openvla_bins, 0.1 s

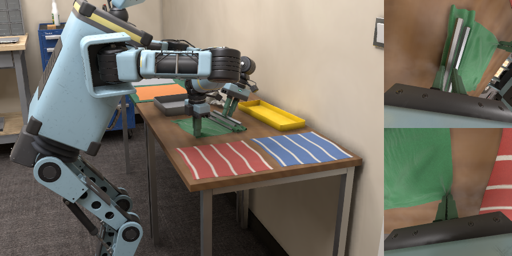R 19 18 1676, 0 94 34, 49 29 -82, 2. L 146 -59 1832, -35 93 11, -80 -23 -56, 18. Base. Camera 1381, -1 -94 -34

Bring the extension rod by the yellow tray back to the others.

128 128 128 128 128 128 0 129 128 128 127 128 129 41 128 128 128
